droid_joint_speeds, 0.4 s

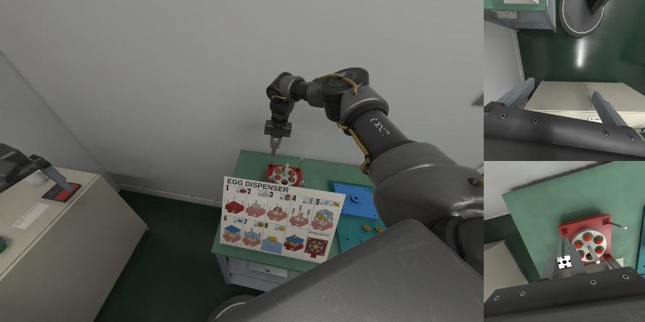R joints 93 29 -120 50 -69 20 -32, 646 -411 217, 0 0 -100, -55 -83 0, 20. L joints 139 39 -123 124 -70 31 -145, 430 280 461, 0 0 -100, -71 71 0, 110. Torso joints 918. Base. Camera 124 -31 774, 63 -26 -73, -38 -93 0

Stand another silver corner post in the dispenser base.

[-0.05, -0.02, -0.01, -0.04, 0.03, 0.00, -0.01, 1.00, 0.00, 0.00, 0.00, 0.00, 0.00, 0.00, 0.00, 0.00, 0.000, 0.000, 0.000, 0.000]
